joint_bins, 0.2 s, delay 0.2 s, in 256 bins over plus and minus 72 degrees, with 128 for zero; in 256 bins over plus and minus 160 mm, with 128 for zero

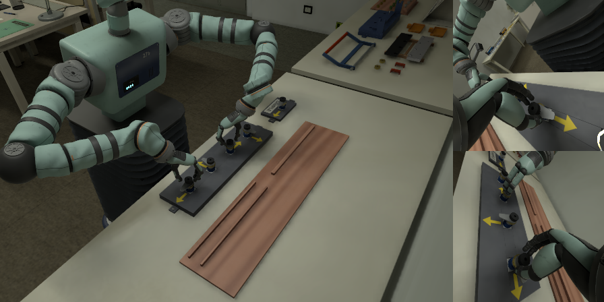R joints 67 76 -66 134 71 -60 57, 433 -156 59, -1 -1 -100, 74 67 -2, 30, tips 12 18 104, 20 61 106, 5 61 106. L joints 86 52 -77 100 138 -73 -45, 437 56 60, 0 1 -100, 53 85 1, 30, tips 12 -18 104, 20 -61 105, 5 -61 105. Torso joints 180. Base. Camera 991 -681 795, -47 60 -65, 81 58 -5

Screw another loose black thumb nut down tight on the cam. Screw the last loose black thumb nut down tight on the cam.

129 122 131 114 168 113 73 97 128 128 128 128 128 128 128 128 128 134 133 118 143 83 146 190 96 128 128 128 128 128 128 128 128 128 128 128 128 128
